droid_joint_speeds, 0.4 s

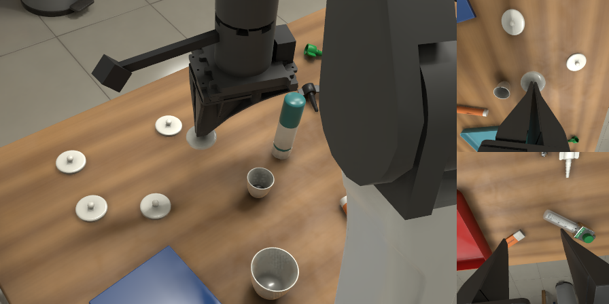R joints 2 27 73 82 93 3, 397 -295 116, -4 -6 -100, 1 100 -6, 75. L joints 23 18 93 69 86 -89, 394 193 75, -4 -5 -100, 93 -37 -2, 2. Camera 100 438 494, 45 -45 -77, -62 -78 10

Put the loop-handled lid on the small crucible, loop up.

[0.00, 0.00, 0.00, 0.00, 0.00, 0.00, 0.00, 0.21, -0.40, 0.55, -0.06, -0.14, -0.56, 1.00]
